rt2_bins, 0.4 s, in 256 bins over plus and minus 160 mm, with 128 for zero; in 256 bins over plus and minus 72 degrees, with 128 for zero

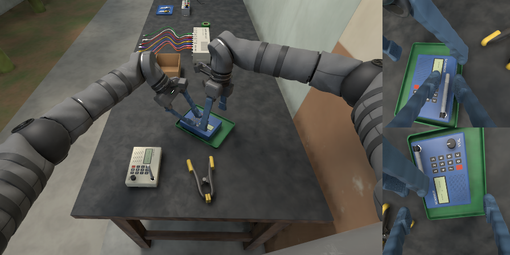R 566 -205 87, -6 6 -100, 66 -74 -9, 124. L 573 -135 85, -27 -56 -78, -64 71 -29, 22. Camera 95 -17 622, 63 -14 -77, -22 -98 0

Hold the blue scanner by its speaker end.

0 126 128 96 128 128 128 0 128 128 128 128 128 128 211
